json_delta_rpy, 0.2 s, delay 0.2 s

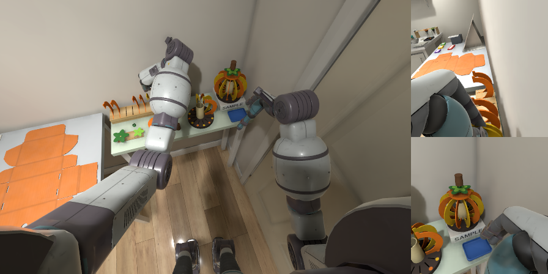R 537 -196 211, 12 46 -88, 88 -46 -12, 119, tips 21 -14 152, 30 130 154, 6 130 155. L 763 218 166, 29 22 -93, 43 -90 -8, 0, tips 21 -50 153, 25 -67 155, 9 -55 84. Base. Camera 116 -4 757, 51 -3 -86, -6 -100 0

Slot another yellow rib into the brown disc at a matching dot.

{"left": {"position": {"x": -3.2, "y": -4.1, "z": 0.3}, "rotation": {"roll": -0.1, "pitch": 0.0, "yaw": -1.8}, "middle": {"middle_x": -0.1, "middle_y": 0.1, "middle_z": -1.7}}}
